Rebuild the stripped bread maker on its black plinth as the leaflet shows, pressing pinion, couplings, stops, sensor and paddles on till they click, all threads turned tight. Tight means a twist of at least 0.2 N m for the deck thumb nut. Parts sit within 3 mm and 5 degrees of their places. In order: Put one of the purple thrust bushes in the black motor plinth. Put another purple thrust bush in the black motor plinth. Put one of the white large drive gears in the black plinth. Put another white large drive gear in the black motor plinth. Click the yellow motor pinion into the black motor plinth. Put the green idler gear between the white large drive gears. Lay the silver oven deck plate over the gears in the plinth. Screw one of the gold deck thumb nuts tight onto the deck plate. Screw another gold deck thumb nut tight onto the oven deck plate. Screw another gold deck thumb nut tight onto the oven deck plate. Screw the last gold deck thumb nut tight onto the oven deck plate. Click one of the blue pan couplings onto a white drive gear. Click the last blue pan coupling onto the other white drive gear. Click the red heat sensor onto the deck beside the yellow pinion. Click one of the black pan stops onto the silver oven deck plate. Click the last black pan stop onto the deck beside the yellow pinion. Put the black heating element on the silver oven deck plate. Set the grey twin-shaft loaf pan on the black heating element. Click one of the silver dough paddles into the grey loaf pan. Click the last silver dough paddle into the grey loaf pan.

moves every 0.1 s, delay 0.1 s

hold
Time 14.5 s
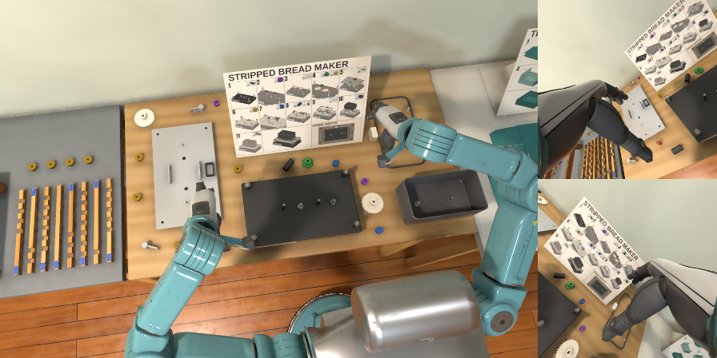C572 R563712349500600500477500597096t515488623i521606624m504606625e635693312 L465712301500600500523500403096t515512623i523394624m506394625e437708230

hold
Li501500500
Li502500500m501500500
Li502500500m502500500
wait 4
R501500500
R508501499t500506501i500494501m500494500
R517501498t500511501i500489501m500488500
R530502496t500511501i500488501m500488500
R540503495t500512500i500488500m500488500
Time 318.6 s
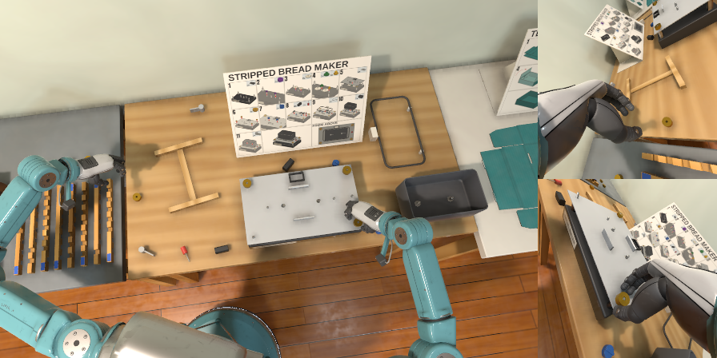C572 R560769310500600501434499575034t515523624i524571626m506571625e587728223 L385759340500600500424500434034t516478625i524429626m506429625e330723265

hold
R500500500499500500500t500504501i500494500m500496501
Rm500496500
Rt500504500i500493499m500495500
R501500500t500506500i500493500m500494500
Rt500501500i500494500
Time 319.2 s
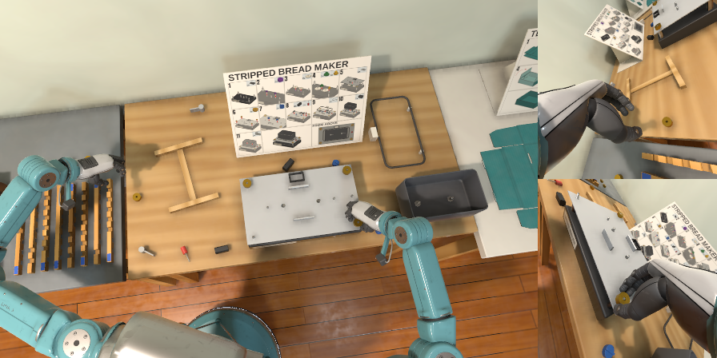C572 R560769309500600500434500575023t516527625i524563625m506566625e587728223 L385759340500600500424500434034t516478625i524429626m506429625e330723265

R500499501500501500500i500495500m500495500
R500500501500507500500i500499500m500494500
R500500500500514500500i500500499
R500500499500517500500t500504499i500498499m500499499
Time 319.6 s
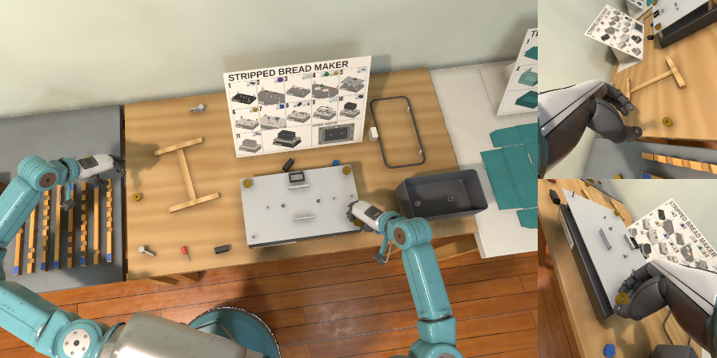C572 R560769310500600500442500582021t515526625i524561626m506561626e587728222 L385759340500600500424500434034t516478625i524429626m506429625e330723265

R500500500500518500500t501515496i499492497m500494496
R501500500500519500500t502526492i498486496m499488494
R500500500500519500500t503528490i497486495m499487494
R500499500500518500500i497486495m499487494
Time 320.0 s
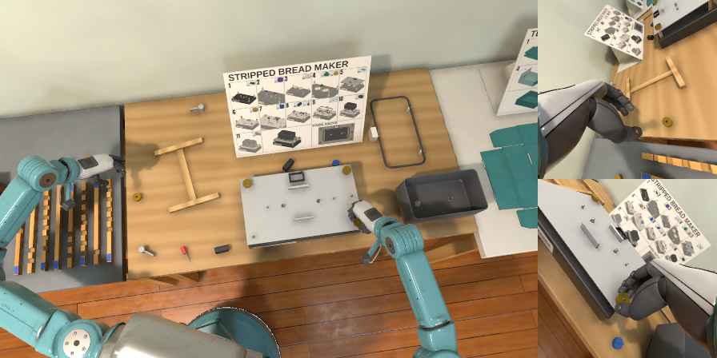C572 R560769309500600499466500594016t513529624i525559625m506560625e588727219 L385759340500600500424500434034t516478625i524429626m506429625e330723265

R501499500500518500500t506528490
R501500500500519500500t508530488i496485494m500486493
R501500500501519500500i496485494
R501499500500519500500t509530488m499485493
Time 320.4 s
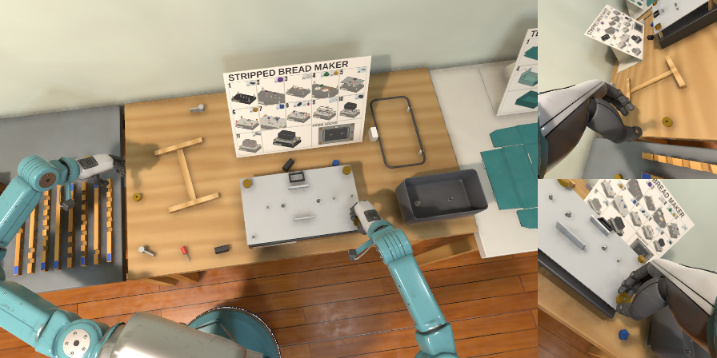C572 R560769309500600500492500600015t512529624i524559625m507561625e588727218 L385759340500600500424500434034t516478625i524429626m506429625e330723265

R501499500500519500500
R500500501500519500500
R501500500500519500500e498496508
R501499500500519500500t511530488i496484494
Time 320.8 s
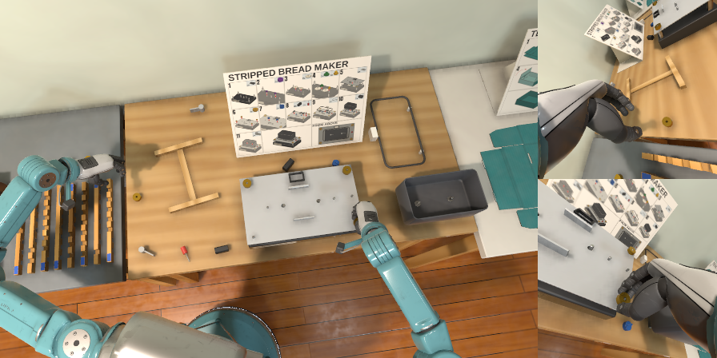C572 R560769309499600500519500598015t511530624i525558625m505561625e588727220 L385759340500600500424500434034t516478625i524429626m506429625e330723265

R501499500500519500500
R501500500500519500500
R501500500499519500500
R500500500499519500500t514530488i496483493
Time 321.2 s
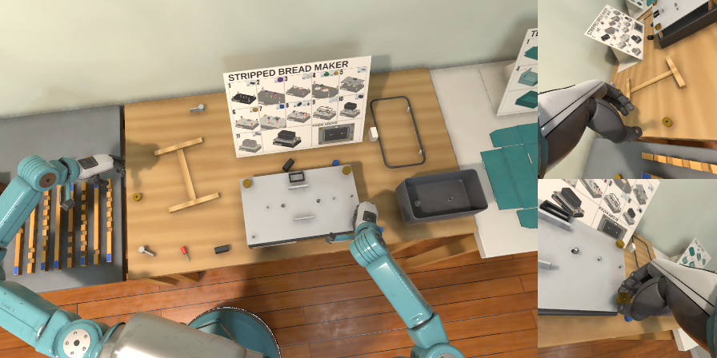C572 R560769310499600501544500590015t509530624i524559626m505560625e587727224 L385759340500600500424500434034t516478625i524429626m506429625e330723265

R499500500499518500500
R499499500500512500500t515530488i496483492
hold
Rt516530488i495481492m501489495
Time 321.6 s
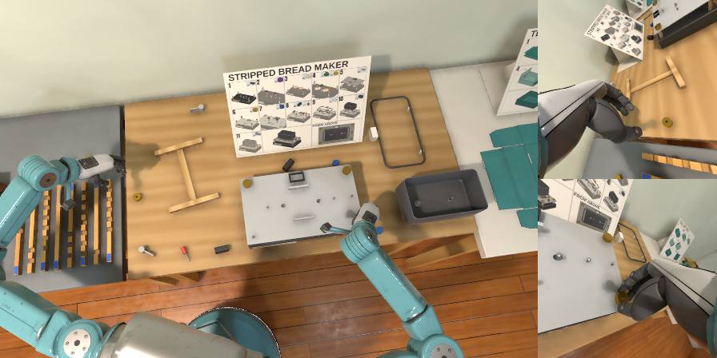C572 R561769309499600501559500581013t510530624i525559626m505557624e586727227 L385759340500600500424500434034t516478625i524429626m506429625e330723265

R497499501
Rt517530488
hold
hold
R499500500500500500500t517531487i495480491
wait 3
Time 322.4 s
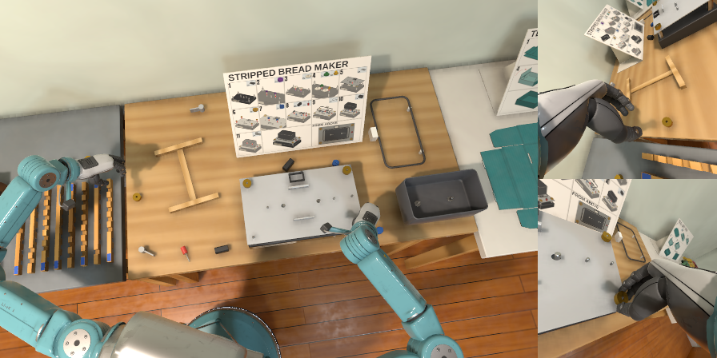C572 R561769309500600501559499581014t511530624i523561626m506557624e586727227 L385759340500600500424500434034t516478625i524429626m506429625e330723265

R500500500500500500500t518531487m499490495
hold
hold
Rt517532486i497478490m500493496
R500500500500500500500
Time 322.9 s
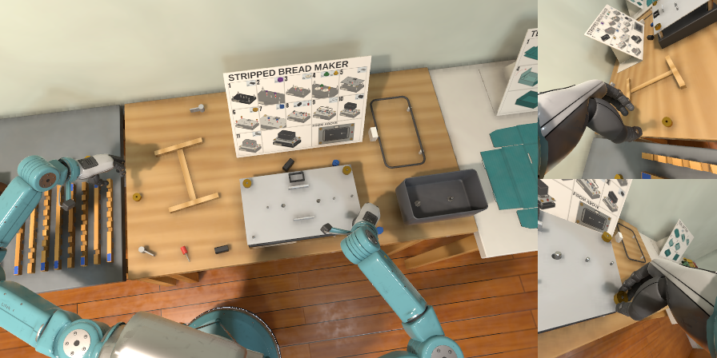C572 R561769309500600501558499581014t513530624i523561626m505555624e586727226 L385759340500600500424500434034t516478625i524429626m506429625e330723265

hold
hold
hold
R497500502499494500500t513525490i496481492m500495498
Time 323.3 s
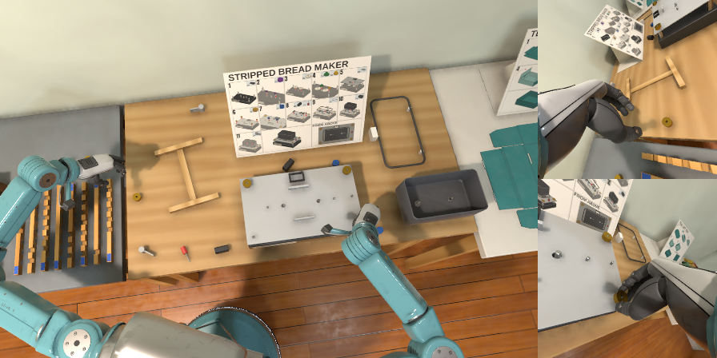C572 R561769309500600501558499582013t514530624i524561626m505555623e586727226 L385759340500600500424500434034t516478625i524429626m506429625e330723265

R495499503499487500500t505510498i499493498m500498500
R495499503500489501500t500499500i501500500m500501500
Rt500499500i501501500
Rt500499500i500502500m500502500
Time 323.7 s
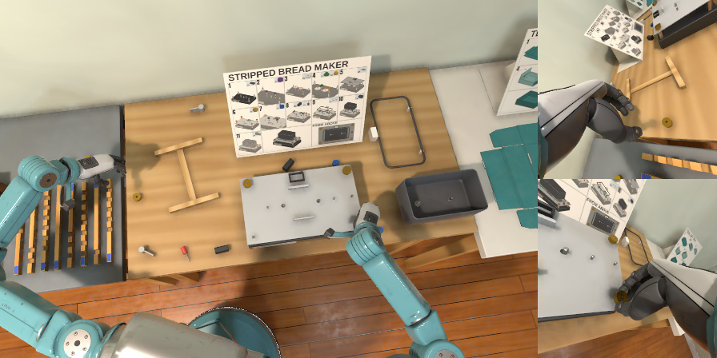C572 R561769309500600500547500588016t514528624i525563626m505555623e587727224 L385759340500600500424500434034t516478625i524429626m506429625e330723265

Rt501499500i499502500m500503500
Rt501496499i499505499m500507500
Rt501492500i500508500m501515501
Rt502493500i500507500m502515501
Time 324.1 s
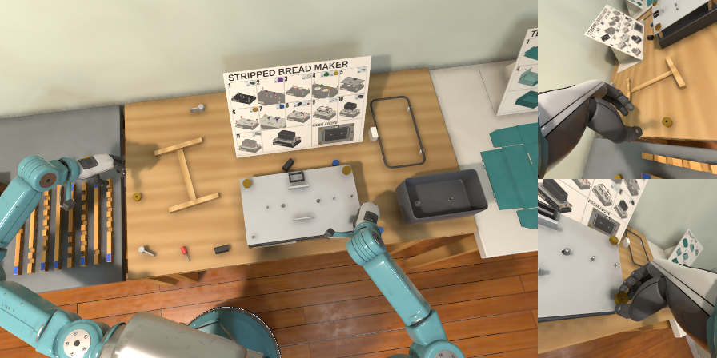C572 R560769310499600501547500588024t514525624i524566626m505562624e587727225 L385759340500600500425500434034t516478625i524429626m506429625e330723265

Rt501497500i500504500m501509501
Rt500501500m500502501
Rt500502500
R500499500t500502500m500498500 L500501500t500502500i500498500m500498500
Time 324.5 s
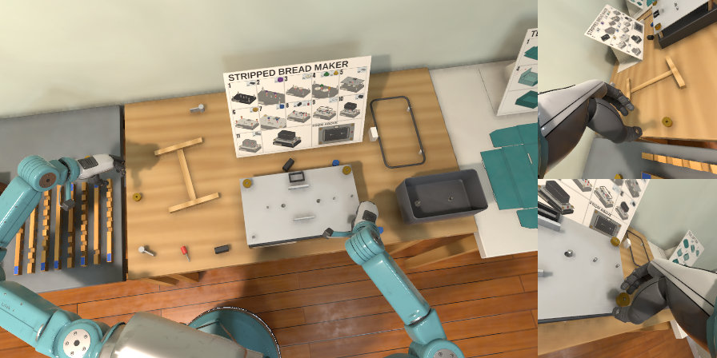C572 R560769310499600500547500588036t515521624i524572626m506572625e587727225 L385759340500600500424500434034t516478625i524429626m506429625e330723265

R500494499 L502504499500497500500
R500486500499500499500 L504508498500493500500
R500475500 L506514496500489500500
R500468500 L508520494500485500500
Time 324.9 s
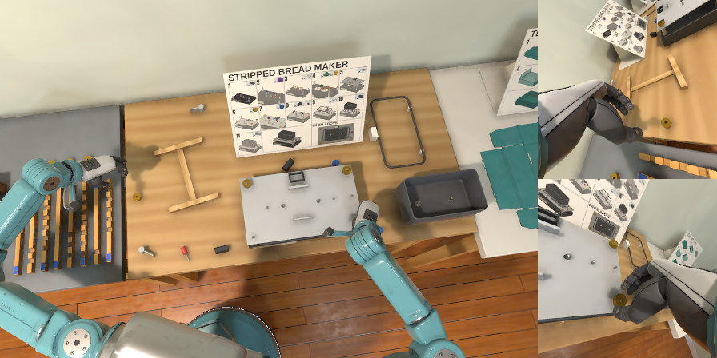C572 R560763310500600500547500588035t515522624i524572626m506571625e586725226 L386763339500600500431500428037t515479625i524427626m506427625e329723264

R500472500 L510523493500482500500
R500480500 L511524492500481500500
R500490500 L510524493500482500500
R500496500 L509522494500484500500
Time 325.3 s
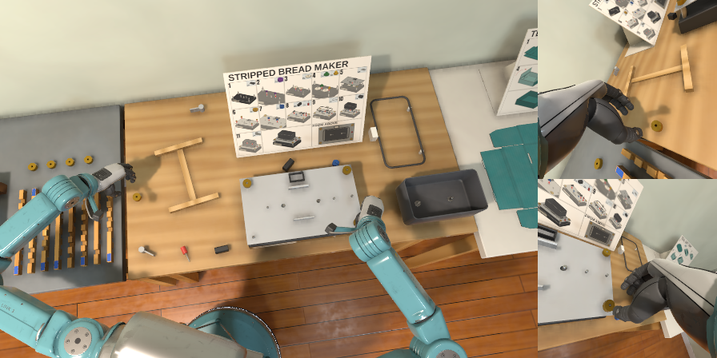C572 R560754309500600499547500588035t515522624i524572626m506571625e586722227 L390773336500600500452500412037t515479625i524427626m506427625e329724263

L507520496500488500500
L505517497500493500500
L502510499500497500500
L500503500
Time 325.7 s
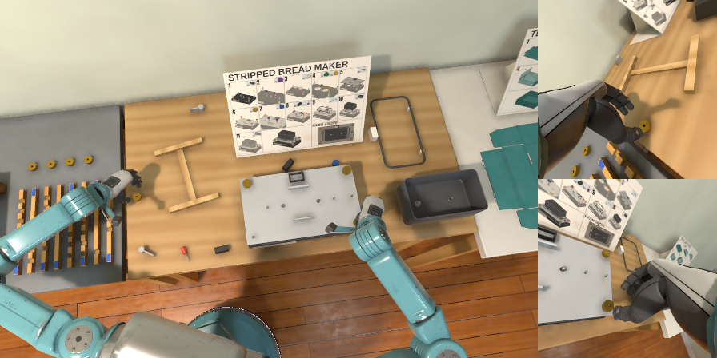C572 R560754309500600499547500588035t515522624i524572626m506571625e586722227 L392780335500600500463500407037t515479625i524427626m506427625e329726264

hold
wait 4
L500508499
L500516498
L500522498
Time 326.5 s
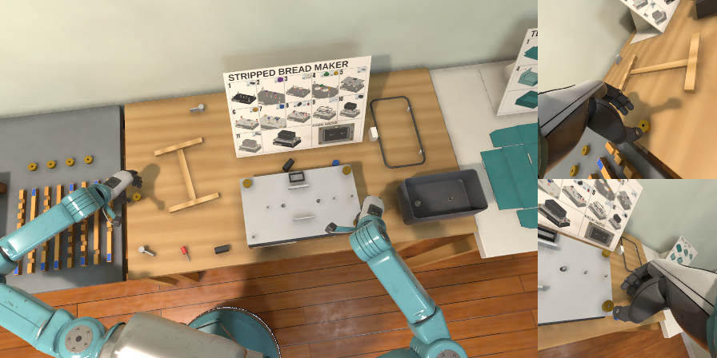C572 R560754309500600499547500588035t515522624i524572626m506571625e586722227 L392782335500600500463500407037t515479625i524427626m506427625e329726264

L500523499
L500519499
L500512500
hold
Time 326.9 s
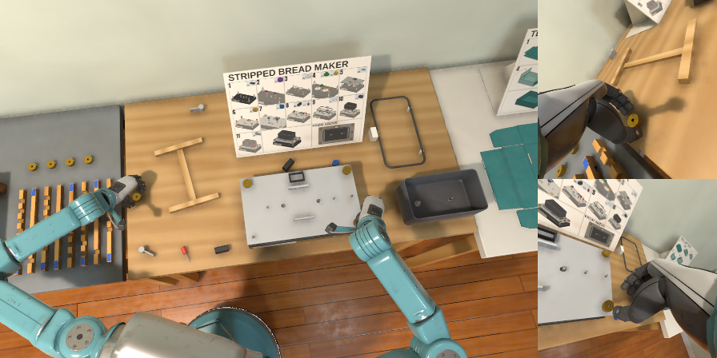C572 R560754309500600499547500588035t515522624i524572626m506571625e586722227 L392790334500600500463500407037t515479625i524427626m506427625e330728264

hold
L500500500
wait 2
Lt500494500i500506500m500505500
hold
Lt500494500i500506500m500505500
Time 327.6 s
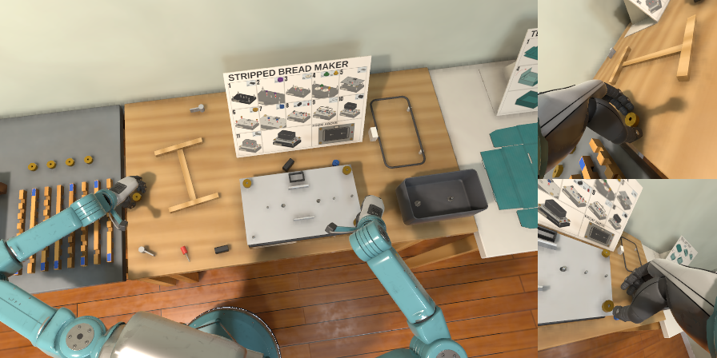C572 R560754309500600499547500588035t515522624i524572626m506571625e586722227 L392791334500600500463500407032t515477625i524430626m506429625e330728265

Lt500495500i500506500m500505500
Lt500495500i500506500m500505500
Lt499495500i500506500m500505500
Lt499500500i500506500m500506500
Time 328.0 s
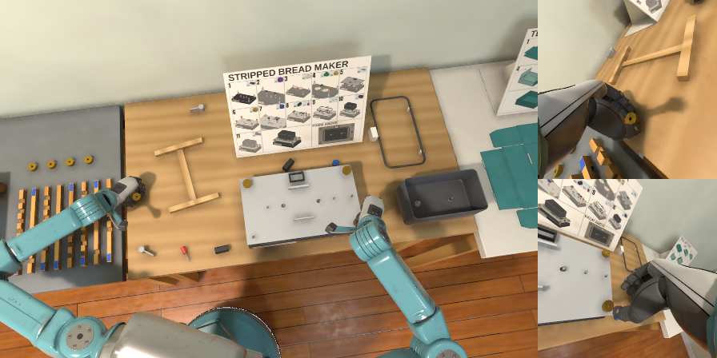C572 R560754309500600499547500588035t515522624i524572626m506571625e586722227 L392791334500600500463500407020t516471625i524437626m506435626e330728265

Lt500496499i499503499m500502499
Lt501491497i499503498m500503498
Lt502485496i499503498m500504498
L500496500t501487496i499505498m500505498
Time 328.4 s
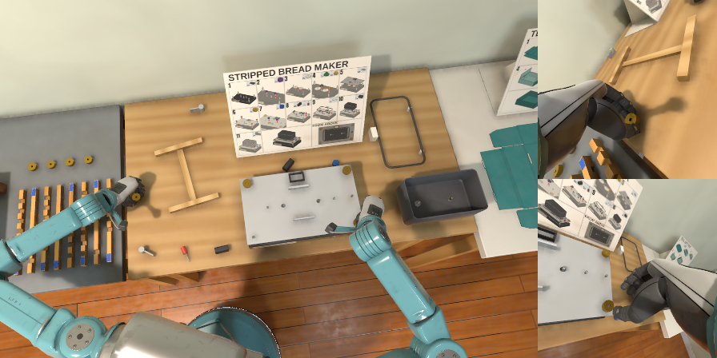C572 R560754309500600499547500588035t515522624i524572626m506571625e586722227 L392791334500600500463500407018t515470624i524438625m507436625e330728265

L501488500i499507499m499506498
L509480497i499507498
L523476492t501489497
L536478487
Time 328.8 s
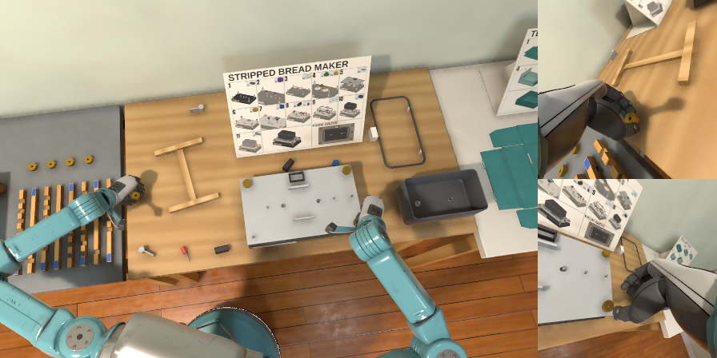C572 R560754309500600499547500588035t515522624i524572626m506571625e586722227 L395785334500600500463500407017t515470624i524439626m506436626e330727266

L545483483
L549486482e519503532
L551487482
L551487482
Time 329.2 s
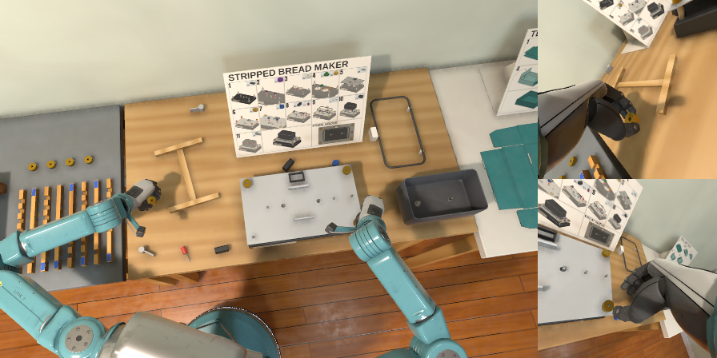C572 R560754309500600499547500588035t515522624i524572626m506571625e586722227 L414778326500600500463500407017t515470624i524439625m506436626e338729278

L550488481500501500500
L550487482
L550487482e546499538
L550488481e550497535
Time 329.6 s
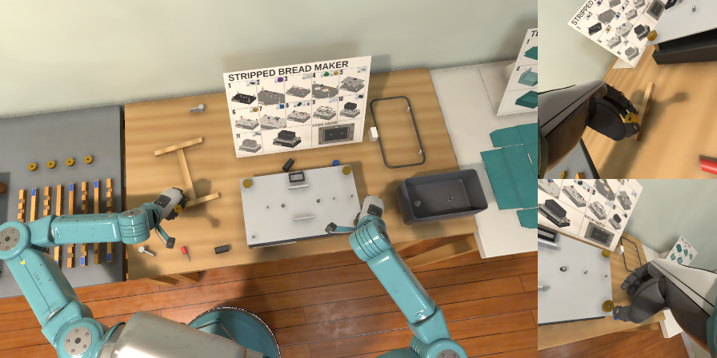C572 R560754309500600499547500588035t515522624i524572626m506571625e586722227 L435773319500600500463500407017t515470624i524439625m506436626e355730294

L550488481e554496532
L550487482e558495527
L550487482e559494522
L551487482e560492516
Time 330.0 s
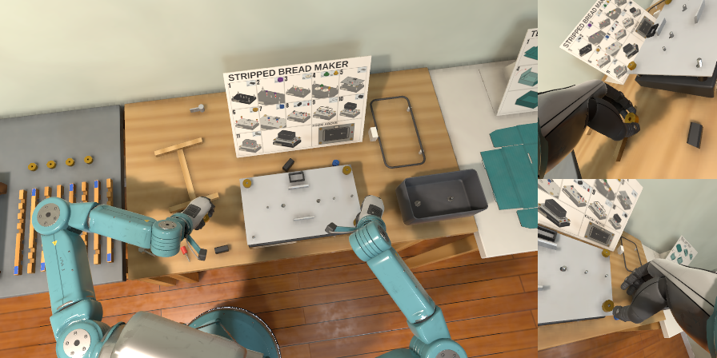C572 R560754310500600499547500588035t515522624i524572626m506571625e586722227 L456767311500600500463500407017t515470624i524439625m506436626e379728306

L550488481e561492510
L549488482501501499500e556484505
L546488482e552478500
L538492486e541479497
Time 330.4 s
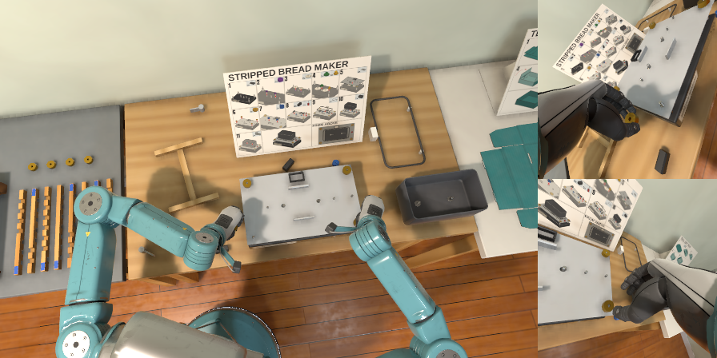C572 R560754309500600499547500588035t515522624i524572626m506571625e586722227 L477762303500600501462501407017t515470624i524439625m506436626e403722308

L525499491e526484496
L512504496e513489497
L504502499
hold
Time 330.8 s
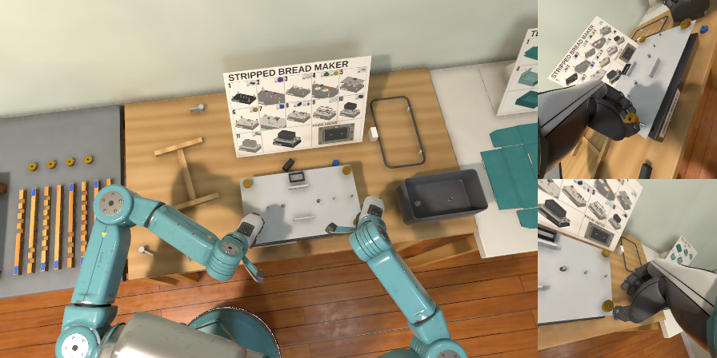C572 R560754309500600499547500588035t515522624i524572626m506571625e586722227 L486762299500600501462501408017t515470624i524439625m506436626e410717307

hold
hold
hold
Lm500507497
hold
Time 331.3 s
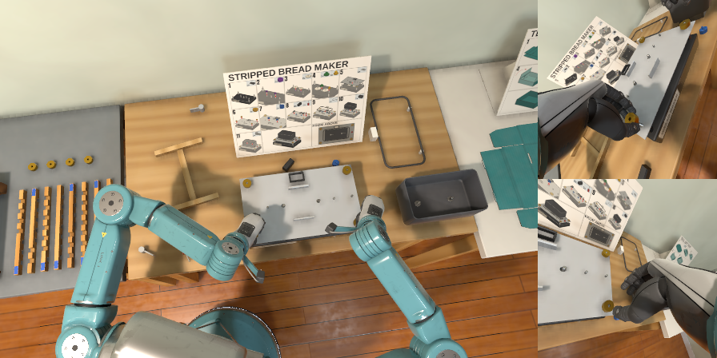C572 R560754309500600499547500588035t515522624i524572626m506571625e586722227 L486762299501600501462501408017t515470624i524439625m506436625e410717307

hold
L500501499
L500503498
L500504498
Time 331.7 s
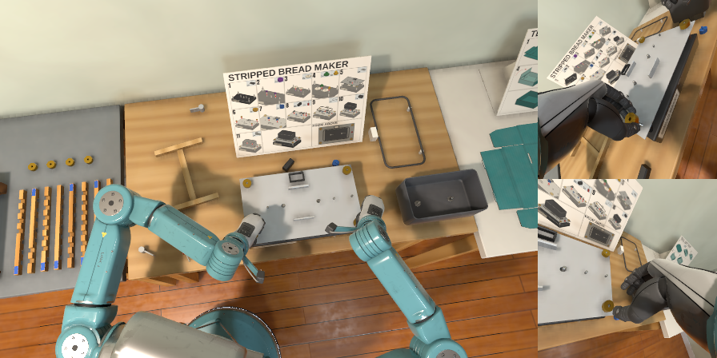C572 R560754309500600499547500588035t515522624i524572626m506571625e586722227 L486762299501600501462501408017t516470624i524439625m506437625e410717307

L500504499
L500505500
L500506500
L500506500
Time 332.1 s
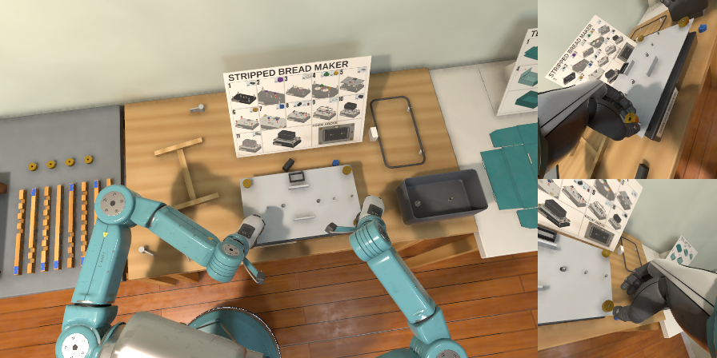C572 R560754309500600499547500588035t515522624i524572626m506571625e586722227 L486764299501600501462501408017t516470624i524439625m506437625e410718307

L500505500
L500505500
L500505500
L500505500
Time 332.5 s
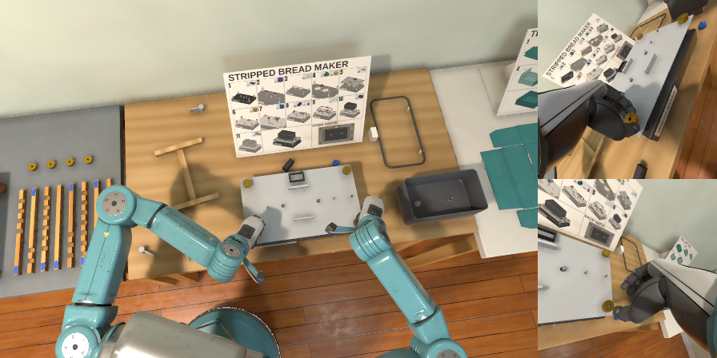C572 R560754309500600499547500588035t515522624i524572626m506571625e586722227 L486767299501600501462501408017t516470624i524439625m506437625e410720308

L500505500
L500504499
L500502499
hold
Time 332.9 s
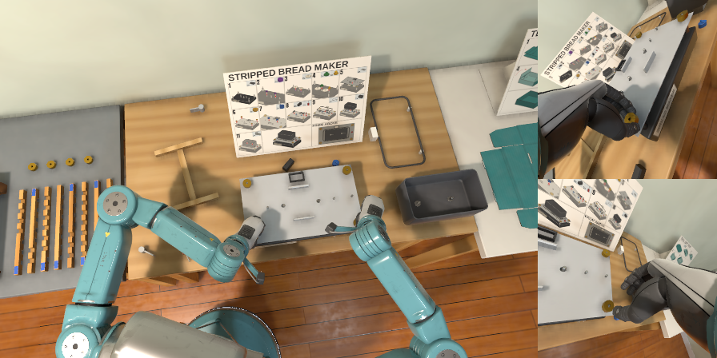C572 R560754309500600499547500588035t515522624i524572626m506571625e586722227 L486768299501600501462501408019t516471624i524438626m506436625e410720308

hold
Lt500494499i499503499m500503499
Lt501500500i500501500m500501500
Lt500501500i500499500m500499500
Lt500502500i500498500m500498500
Lt500502500i500498500m500498500
Lt500503500i500497500m500498500
Lt500506500i500492500m500494500
Lt500505500
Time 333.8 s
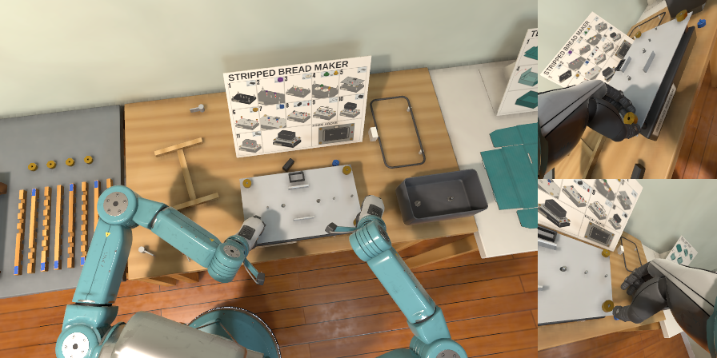C572 R560754309500600499547500588035t515522624i524572626m506571625e586722227 L486768298501600501462501408024t515473624i524435625m506433626e410721308

Lm500497500
hold
hold
hold
L512498508499499501500
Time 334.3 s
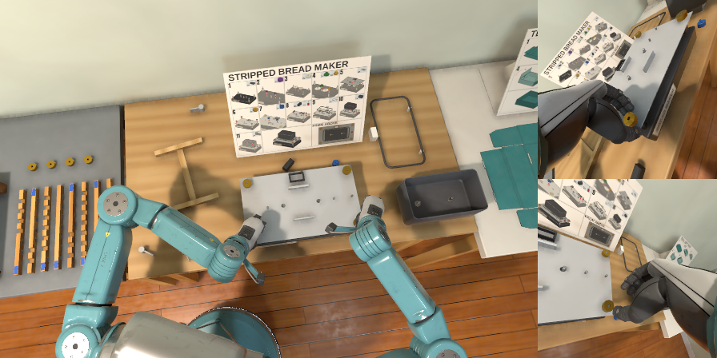C572 R560754309500600499547500588035t515522624i524572626m506571625e586722227 L486768298501600501462501408034t515477624i524429625m506429626e410721308

L521497514
L508498510
L487499504
L478500510e477497503
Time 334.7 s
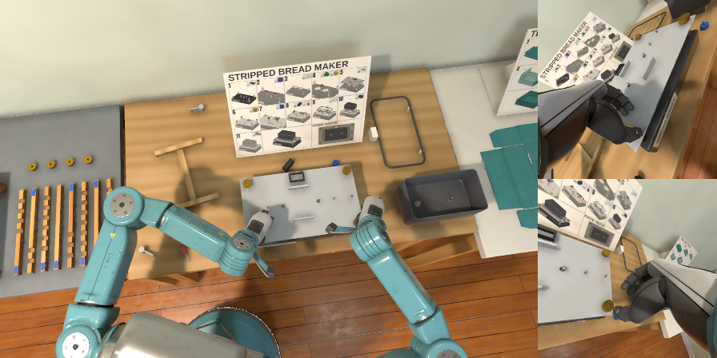C572 R560754309500600499547500588035t515522624i524572626m506571625e586722227 L490767302499600500462499407036t518479625i524428625m506429626e412720307

L478500516500499500500t494497500
L476500498t492492499
L478501473t495489499
L497500472t499497499
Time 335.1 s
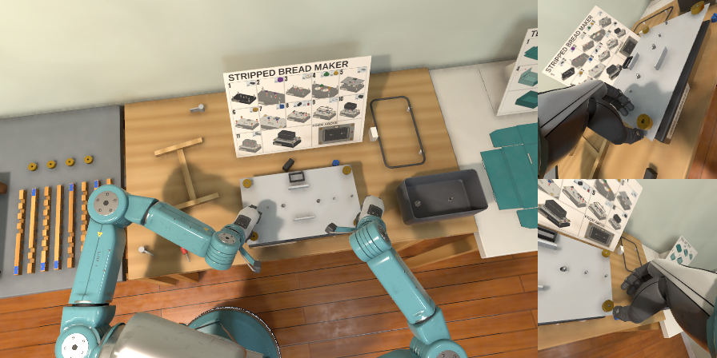C572 R560754310500600499547501588035t515522624i524572626m506571625e586722227 L481767302500600500463500407034t514478625i524428625m506429626e404720308

L519500485t501500500
L530500485500500500500t502502500
L529500481500500500500i500506499e534497494
L522500504i499505499m501504499e516497497
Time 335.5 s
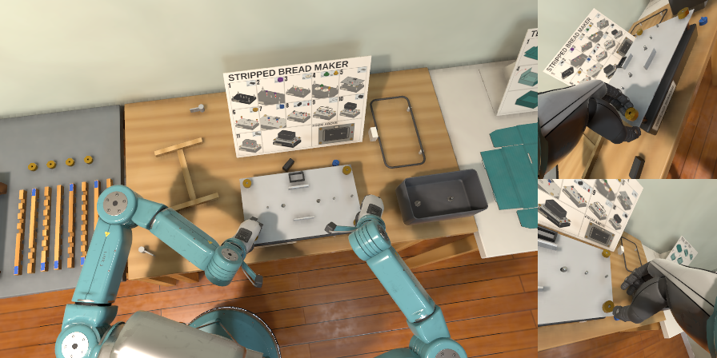C572 R560754310500600499547501588035t515522624i524572626m506571625e586722227 L487767295500600500464500407038t514477624i524427626m505422627e416720306

L513501530i500501500m501509498e497499501
L496500530
L482500513500499500500m500501500
L478500510m500499500
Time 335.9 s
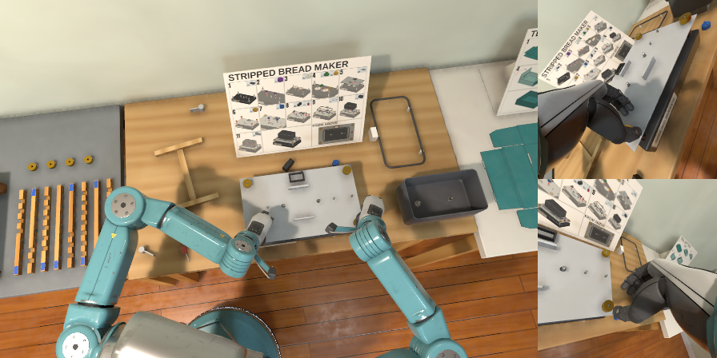C572 R560754310500600499547500588035t515522624i524572626m506571625e586722227 L490767302500600500464500407034t519479624i524429625m506430625e412720307

L478500515t493498500
L476501497t492493499
L479500472t495490499
L499500471500500500500t500497500e512497498
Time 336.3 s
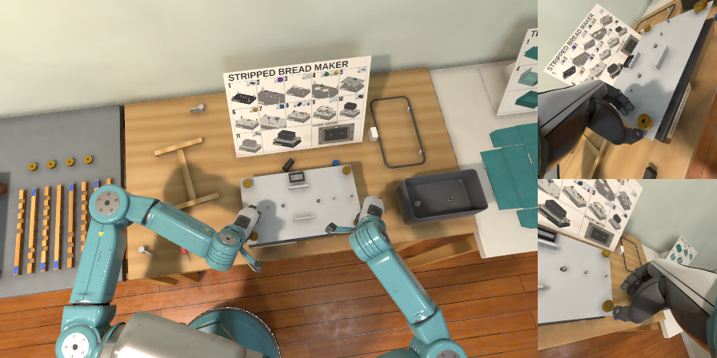C572 R560754310500600499547500588035t515522624i524572626m506571625e586722227 L480768302500600500465500406035t514479624i524429625m506429625e405720308

L520500485500499500500t502500500
L530501486
L529501482i500506499e533492493
L522500504i500505499e515486496
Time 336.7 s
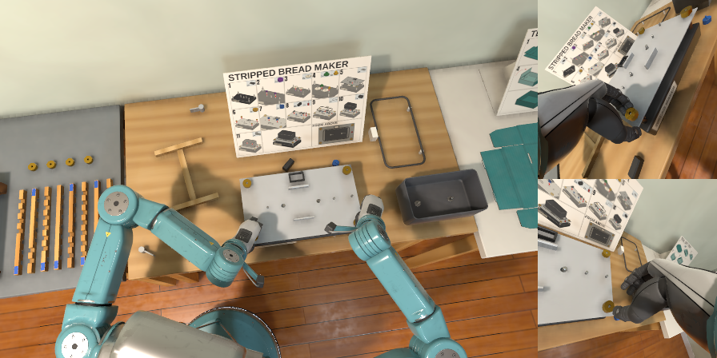C572 R560754310500600499547501588035t515522624i524572626m506571625e586722227 L487768295500600500466500406038t515477624i524427626m506422627e416718306

L512500530500500500500i500501500m500509498e497490500
L496500530m500504499
L482500512m500501500
L478500509m500499500
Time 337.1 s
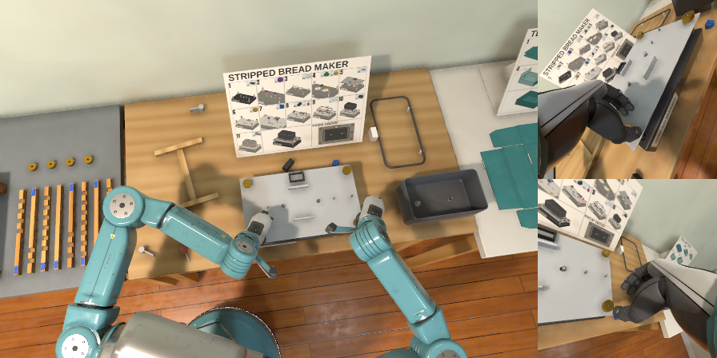C572 R560754310500600499547500588035t515522624i524572626m506571625e586722227 L490768302500600500466500406034t519478624i524429625m506430625e412716307

L478500515500499500500t493499500
L476501497t492494499
L479501472t495490499e494497500
L499500471t500497500
